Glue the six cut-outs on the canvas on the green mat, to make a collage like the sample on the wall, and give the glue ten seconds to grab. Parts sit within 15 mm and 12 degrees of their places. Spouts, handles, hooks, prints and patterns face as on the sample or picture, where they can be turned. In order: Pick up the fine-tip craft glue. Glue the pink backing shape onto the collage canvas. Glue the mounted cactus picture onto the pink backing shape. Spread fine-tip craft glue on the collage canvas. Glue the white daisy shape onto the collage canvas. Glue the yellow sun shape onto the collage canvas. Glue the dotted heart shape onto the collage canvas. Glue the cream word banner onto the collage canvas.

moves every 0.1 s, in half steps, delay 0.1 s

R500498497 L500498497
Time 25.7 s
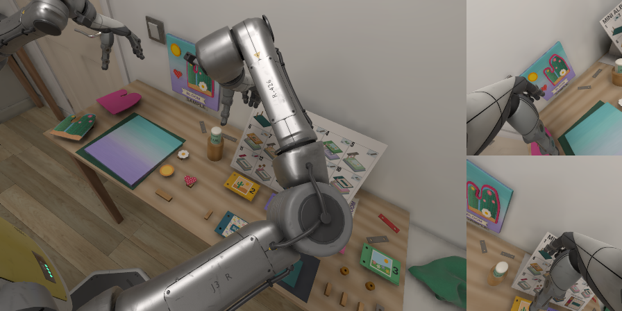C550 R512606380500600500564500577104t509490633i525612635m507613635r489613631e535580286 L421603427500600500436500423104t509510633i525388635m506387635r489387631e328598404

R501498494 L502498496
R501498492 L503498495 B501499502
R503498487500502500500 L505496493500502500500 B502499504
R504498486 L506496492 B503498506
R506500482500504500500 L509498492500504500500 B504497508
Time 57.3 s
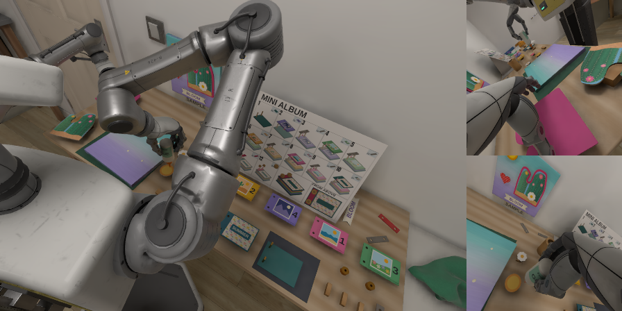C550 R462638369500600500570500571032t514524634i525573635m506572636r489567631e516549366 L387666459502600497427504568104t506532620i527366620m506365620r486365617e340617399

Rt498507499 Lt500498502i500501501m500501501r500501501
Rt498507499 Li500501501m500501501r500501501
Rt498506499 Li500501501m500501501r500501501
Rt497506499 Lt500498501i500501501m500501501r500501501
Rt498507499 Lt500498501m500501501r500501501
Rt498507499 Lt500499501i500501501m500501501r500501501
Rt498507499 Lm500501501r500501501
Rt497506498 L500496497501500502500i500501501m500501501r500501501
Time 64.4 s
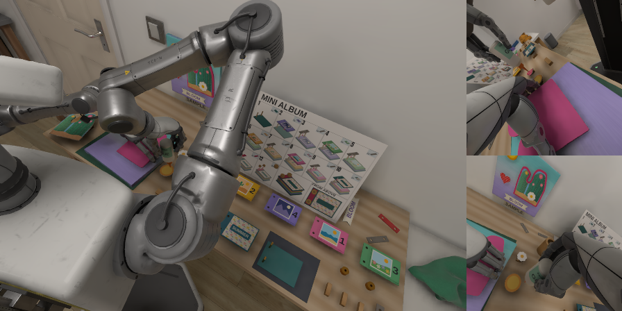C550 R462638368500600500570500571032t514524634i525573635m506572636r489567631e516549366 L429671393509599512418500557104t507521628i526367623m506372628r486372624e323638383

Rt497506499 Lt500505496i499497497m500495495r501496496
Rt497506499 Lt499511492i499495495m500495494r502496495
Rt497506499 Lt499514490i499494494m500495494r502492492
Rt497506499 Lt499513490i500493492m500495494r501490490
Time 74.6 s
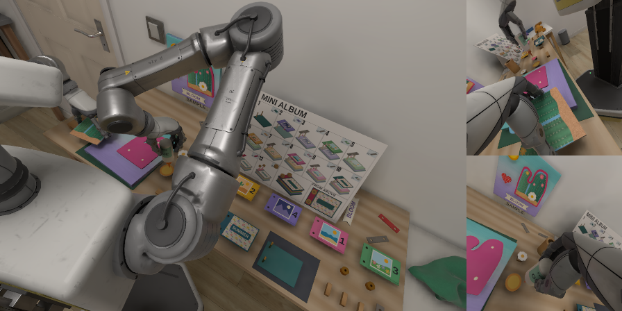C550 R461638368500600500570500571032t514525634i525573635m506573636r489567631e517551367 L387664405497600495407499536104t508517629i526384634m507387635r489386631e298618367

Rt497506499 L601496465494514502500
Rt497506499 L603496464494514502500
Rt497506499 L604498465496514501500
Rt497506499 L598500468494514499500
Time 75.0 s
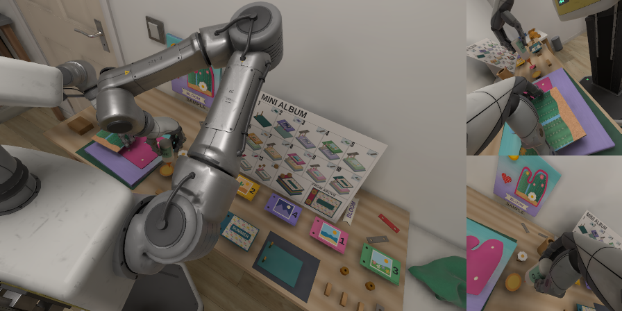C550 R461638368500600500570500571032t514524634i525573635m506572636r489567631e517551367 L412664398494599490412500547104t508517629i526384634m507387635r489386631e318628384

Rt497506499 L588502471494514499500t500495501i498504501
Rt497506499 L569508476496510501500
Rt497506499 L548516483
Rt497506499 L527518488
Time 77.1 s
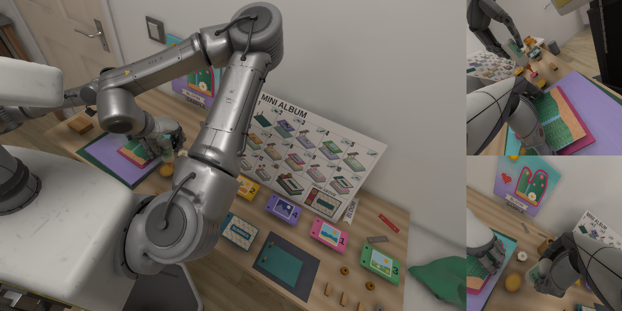C550 R461638368500600500570500571032t514524634i525573635m506572636r489567631e517551367 L430670392503600496416505554104t508518629i525385634m506387635r489386631e327637386

Rt497506499 Lt500498500i500501500m500501500
Rt497506499 Lt500501500i500499500m500499500
Rt497506499 Lr500499500
Rt497506499 Lt500500499i500498499m500499499r500498499
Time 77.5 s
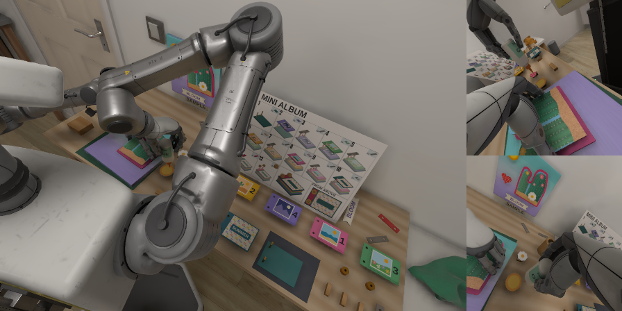C550 R461638368500600500570500571032t514524634i525573635m506572636r489567631e517551367 L430670392503600496416505554104t508519628i525384634m506386635r489386631e327637386

Rt497506499m500497499 Lt500500499i500498499m500499499r500498499
Rt497506499 Lt500502498i500497498m500497498r500497498
Rt497506499 Lt499506498i500488494m500492496r500493495
Rt498507498 Lt499507498i500486492m500489493r500491494
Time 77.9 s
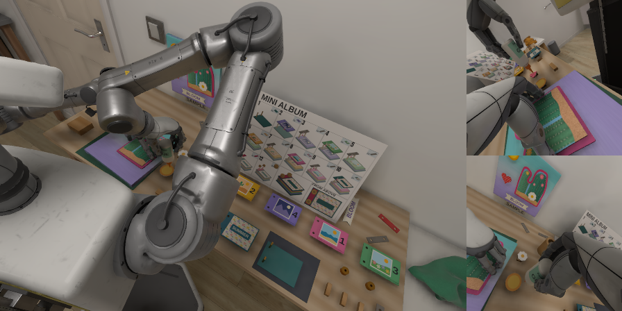C550 R461638368500600500570500571032t514524634i525573635m506572636r489567631e517551367 L430670392504600496416505554104t508521627i525385634m506384634r489383629e327637386

Rt498507498m500498499 Lt499504499i500493495r500492495
Rt497506499 Lt500499500i500495495m500496497
Rt497506499
Rt497506499 Li500498498
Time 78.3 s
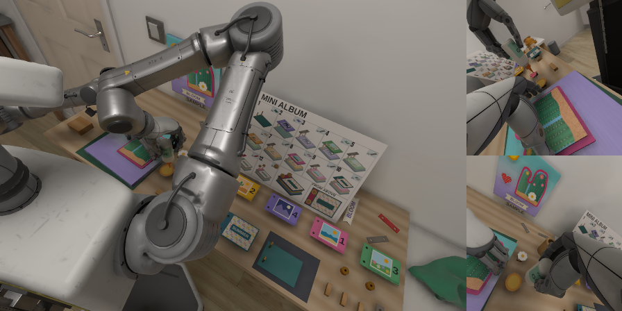C550 R461638368500600500570500571032t514524634i525573635m506572635r489567631e517551367 L430670392504600496416505554104t507524626i525375628m506374627r489374623e327637386

Rt497506498 L502484499
Rt497506498 L498466501i500501500
Rt497506498 L485454513
Rt497506499 L468452527500498500500
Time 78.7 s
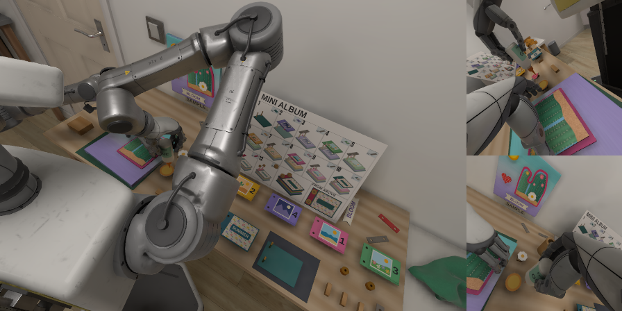C550 R461638368500600500570500571032t514525633i525573635m506572635r489567631e517551367 L429664393504600496416505554104t507523626i525375626m506374627r489374623e327633387

Rt497506499 L448456546501494502500
Rt497506499 L434464555501490502500
Rt497506499e507514505 L451478541
Rt497506499e512534511 L482490515
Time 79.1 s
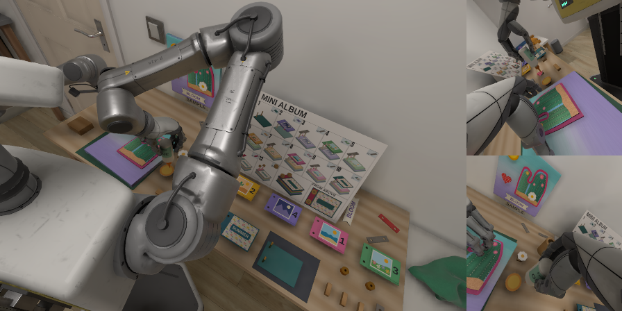C550 R461638368500600500570500571032t514524634i525573635m506572635r489567631e517551367 L417657403504600497414505550104t507523626i525375626m506374627r489374623e318626385

Rt497506499e518548516
R497500503t497506499 L484492516500496503500
R482500510t497506499e480494504 L452482543501492502500
R459500519t497506499e452468501 L428474560501490502500
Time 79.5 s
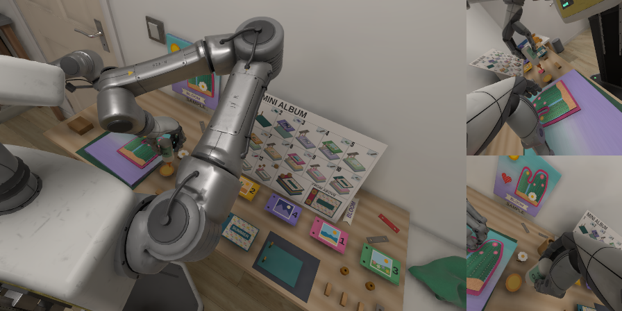C550 R461639369500600500570500571032t514524634i525573635m506572635r489567631e519557369 L415656406503600497413504548104t507523626i525375626m506374627r489374623e318625385

R441500529t497506499e437476506 L419472565501490502500
R428502539t497506499 L422474565503490503500
R425502544t497506499 L426474567503490503500
R428504545t497506499 L429472567501490504500e487468497
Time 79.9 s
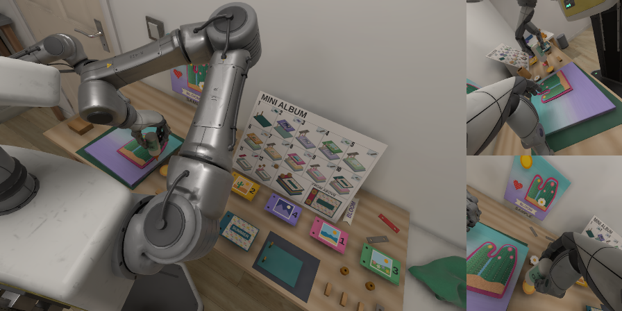C550 R447639376501600499570500571032t514524634i525573635m506572635r489567631e506553371 L397650421502600498409503542104t507523626i525375626m506374627r489374623e311619381

R432506541t497506499 L427470566500490503500e493470501
R445512530t497506498 L424470566503490503500e497476503
R461518519t497506498 L424472566503490503500e501480504
R479520509t497506499 L428474563503490503500e505478509
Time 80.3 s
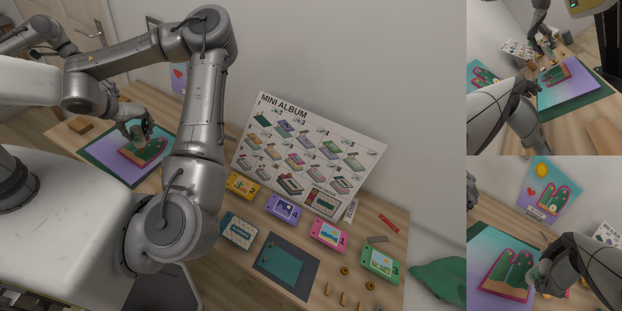C550 R434642384501600499570500571032t514524634i525573635m506572635r489567631e493556374 L381645436501600499406502535104t507523626i525375626m506374627r489374623e308613380

R494516502t497506499 L433474561503492503500
R502510499t497506499 L446478550503494503500
Rt497506499 L461484535503494503500
R499492496t497506499 L480490517
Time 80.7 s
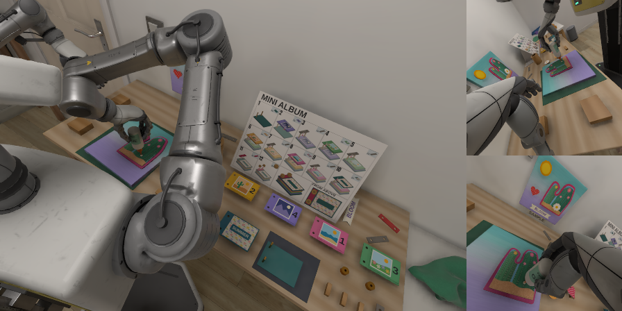C550 R432645386500600500570500571032t514524634i525573635m506572635r489567631e491559375 L367640448501600499404501530104t507523626i525375626m506374627r489374623e309608382

R494480490t497506499 L493496504
R476476478t497506499
R454482460t497506499e453508503
R441492451t497506499e436518504
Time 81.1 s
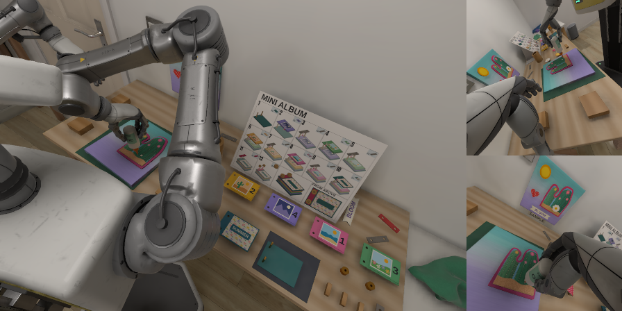C550 R428642383500600500570500571032t514524634i525573635m506572635r489567631e488558375 L365639449500600500404500529104t507523626i525375626m506374627r489374623e309607382

R441502451t497506499
R454512460t497506499
R473520473t497506499
R488522486t497506498
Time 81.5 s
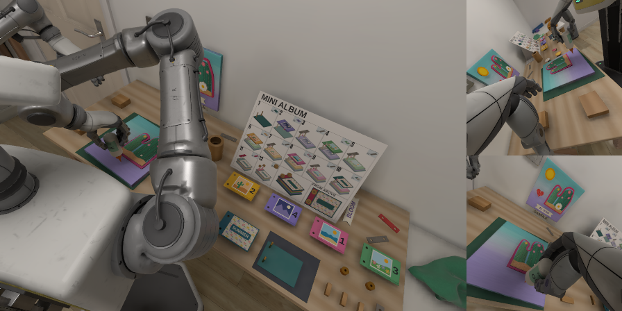C550 R417643374500600500570500571032t514524634i525573635m506572635r489567631e475561375 L365640449500600500404500529104t507523626i525375626m506374627r489374623e310608382

R498520494t497506498
R500512497500500500500t497506499 L503496497
Rt497506499
R497490500t497506499
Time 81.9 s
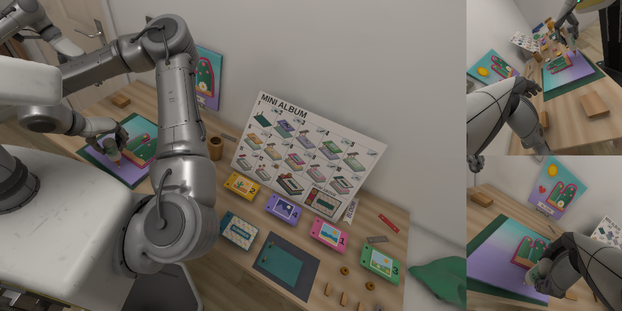C550 R416647373501600500570500571032t514524634i525573635m506572635r489567631e472563376 L365639449500600500404500529104t507523626i525375626m506374627r489374623e310608382

R491478505t497506499
R471476519t497506499
R445482538t497506499
R440496540t497506499
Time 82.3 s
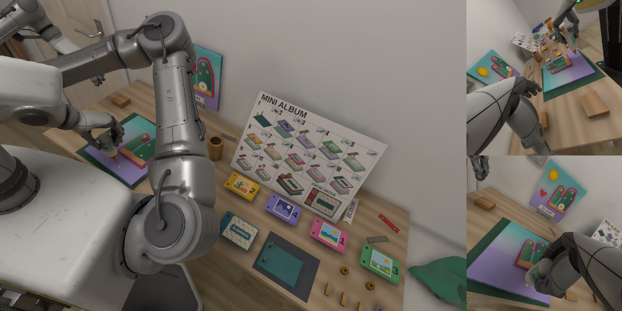C550 R409643377501600500570500571032t514524634i525573635m506572635r489567631e468562374 L365639449500600500404500529104t507523626i525375626m506374627r489374623e310607382

R452508533t497506499e464528501
R471516519t497506499e480538507
R491518505t497506499e492540509
R502512499t497506499e501528507
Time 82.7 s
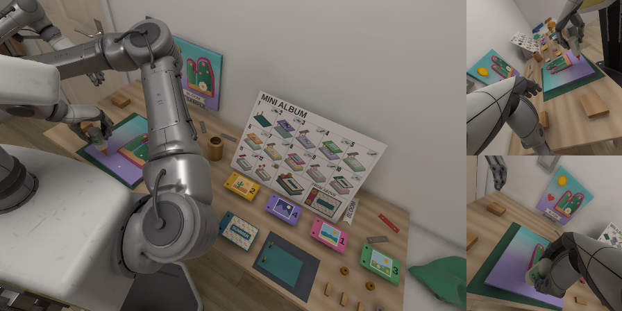C550 R402646382501600499570500571032t514524634i525573635m506572635r489567631e463566375 L365639449500600500404500529104t507523626i525375626m506374627r489374623e310607382

R502504496t497506499
R500494497t497506498
R500482497t497506498e498480494
R502476496t497506499e496474493
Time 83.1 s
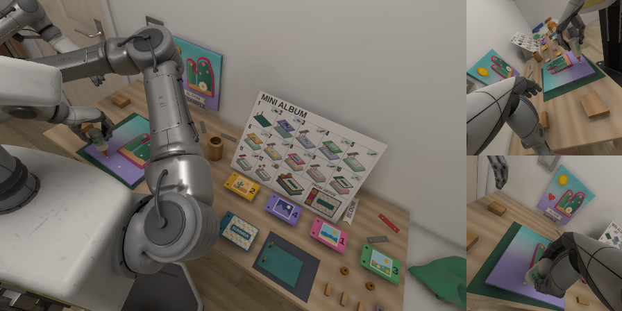C550 R402646383501600500570500571032t514524634i525573635m506572635r489567631e463568375 L365639449500600500404500529104t507523626i525375626m506374627r489374623e310608382

R502476496t497506499
R502484499t497506499
R502492499t497506499
Rt497506499
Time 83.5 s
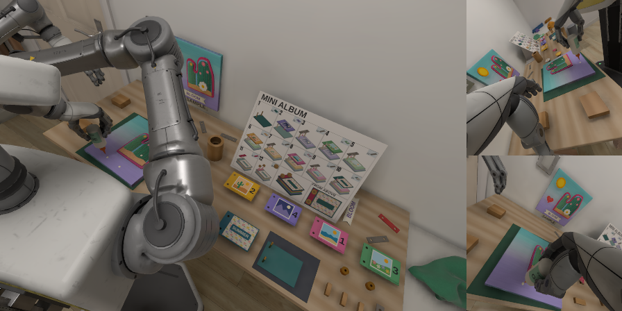C550 R402643382500600500570500571032t514524634i525573635m506572635r489567631e463565374 L365639449500600500404500529104t507523626i525375626m506374627r489374623e310607382

Rt497506499
Rt497506499
Rt497506499
R503498500t497506499
R503498513t497506499e496490495
R503498529t497506499e498478491
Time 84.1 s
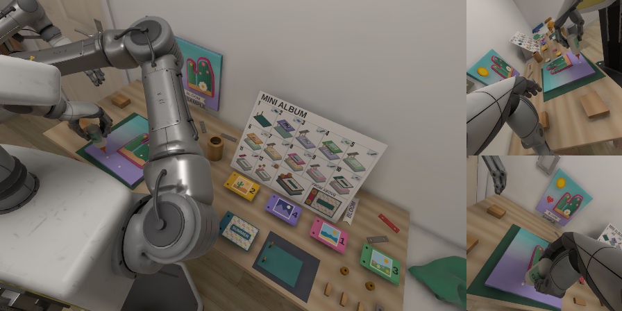C550 R402643383501600500570500571032t514524634i525573635m506572635r489567631e463565374 L365639449500600500404500529104t507523626i525375626m506374627r489374623e310607382

R503496550t497506499e502486496
R505494566t497506498
R508498572t497506498
R507504567t497506499
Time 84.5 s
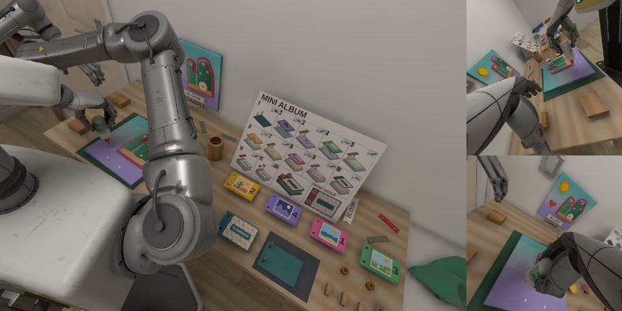C550 R402642395501600499570500571032t514524634i525573635m506572635r489567631e464562373 L365639449500600500404500529104t507523626i525375626m506374627r489374623e310607382

R503510550t497506499
R502516530t497506499
R502516512t497506499
R503514500t497506499
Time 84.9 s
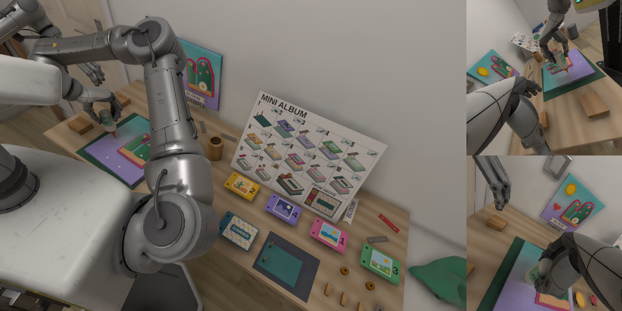C550 R403645405501600499570500571032t514524634i525573635m506572635r489567631e464565375 L365639449500600500404500529104t507523626i525375626m506374627r489374623e310607382

Rt497506499
R503498497t497506499
R507484505t497506499
R515476518t497506499
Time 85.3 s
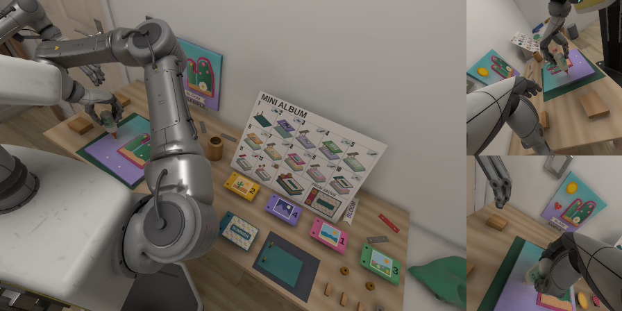C550 R403647405500600500570500571032t514524634i525573635m506572635r489567631e464566375 L365639449500600500404500529104t507523626i525375626m506374627r489374623e310607382

R533478543t497506499
R548486564t497506499
R556494573t497506498
R553500570t497506498
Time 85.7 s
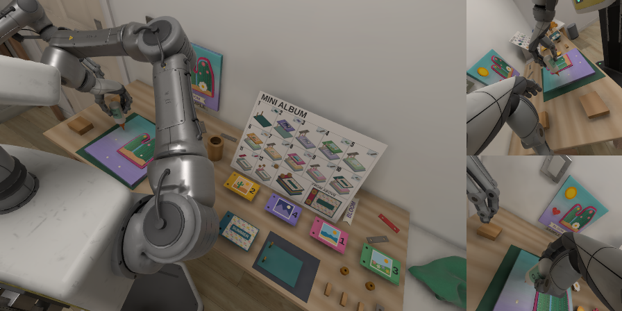C550 R410643416501600500570500571032t514524634i525573635m506572635r489567631e470565376 L365639449500600500404500529104t507523626i525375626m506374627r489374623e310607382

R542506554t497506499
R528510534t497506499
R514514514t497506499
R504514502t497506499
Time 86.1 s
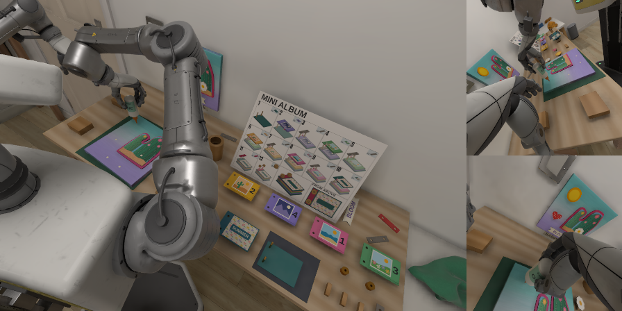C550 R418645427501600499570500571032t514524634i525573635m506572635r489567631e476567377 L365639449500600500404500529104t507523626i525375626m506374627r489374623e309607382

Rt497506499
R502496496t497506499
R506478495t497506499
R516464492t497506499
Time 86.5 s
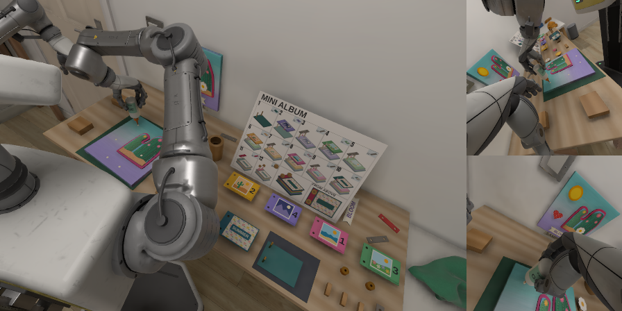C550 R418646427501600500570500571032t514524634i525573635m506572635r489567631e477567377 L365639449500600500404500529104t507523626i525375626m506374627r489374623e310607382

R543456483t497506499
R569458471t497506499
R590462464t497506499
R599466459t497506499
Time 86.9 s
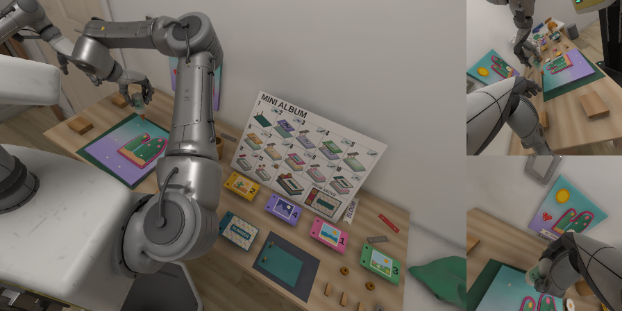C550 R428638423500600500570500572032t514524634i525573635m506572635r489567631e485561376 L365639449500600500404500529104t507523626i525375626m506374627r489374623e310607382

R602466460t497506498
R602466460t497506498
R600468458t497506499
R602470457t497506499
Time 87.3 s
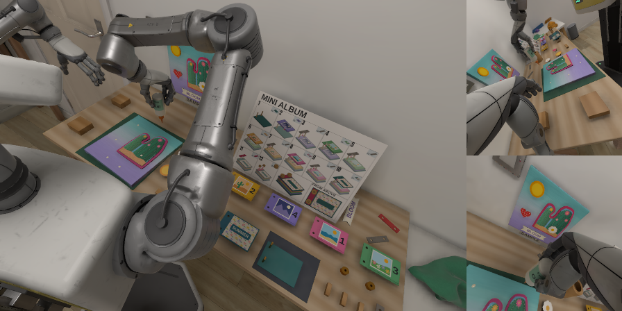C550 R452631414500600501570500572032t514524634i525573635m506572635r489567631e512552369 L365639449500600500404500529104t507523626i525375626m506374627r489374623e309607382

R602468460t497506499
R602468460t497506499
R603474458t497506499
R603480458t497506499
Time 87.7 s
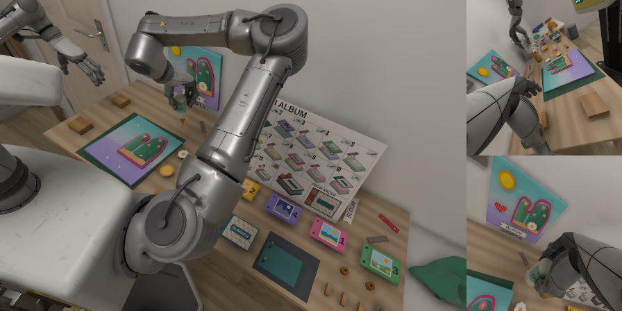C550 R473625406500600501570500572032t514524634i525573635m506572635r489567631e533548358 L365639449500600500404500529104t507523626i525375626m506374627r489374623e309607382

R604486460t497506499
R602494460t497506499
R590514464t497506499
R571536470t497506499
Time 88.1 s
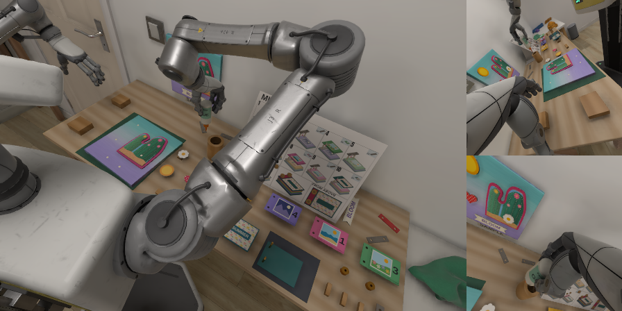C550 R494624398500600500570500572032t514524634i525573635m506572635r489567631e551549343 L365639449500600500404500529104t507523626i525375626m506374627r489374623e309607382

R540558482t497506499
R515568493t497506499
R503568497t497506498
R500560497t497506498
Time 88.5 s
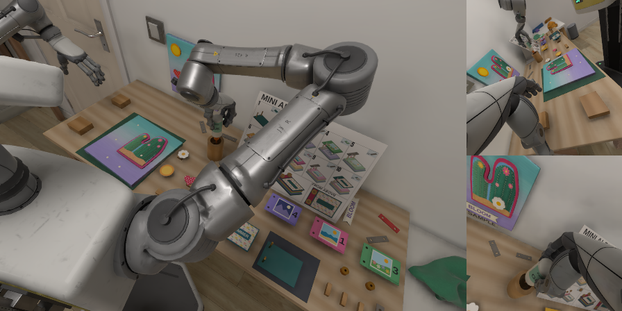C550 R500636396500600500570500571032t514524634i525573635m506572635r489567631e555554342 L365639449500600500404500529104t507523626i525375626m506374627r489374623e310607382

R500550497t497506499
R502540496t497506499
R502528496t497506499
R500518497t497506499
